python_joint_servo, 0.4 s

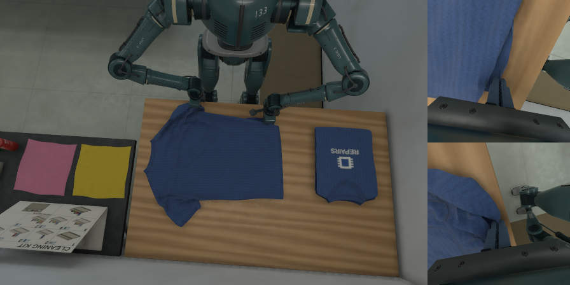R joints 56 46 -113 122 -140 67 7, 242 -170 795, 1 -1 -100, -100 9 -1, 3. L joints 68 43 -121 114 50 -59 0, 298 175 795, 1 -1 -100, -100 -4 -1, 3. Torso joints 493. Base. Camera 709 -46 2018, -22 -2 -98, -6 100 -1
right.servo_j([0.976, 0.804, -1.980, 2.126, -2.446, 1.178, 0.125])
right.gripper.move(0.003)
left.servo_j([1.184, 0.742, -2.103, 1.991, 0.881, -1.022, 0.005])
left.gripper.move(0.003)
torso.move(0.493)
base.move(0.000, 0.000, 0.000)

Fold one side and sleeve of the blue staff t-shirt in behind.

right.servo_j([0.975, 0.807, -1.982, 2.125, -2.441, 1.175, 0.121])
right.gripper.move(0.000)
left.servo_j([1.180, 0.745, -2.108, 1.989, 0.891, -1.018, -0.001])
left.gripper.move(0.000)
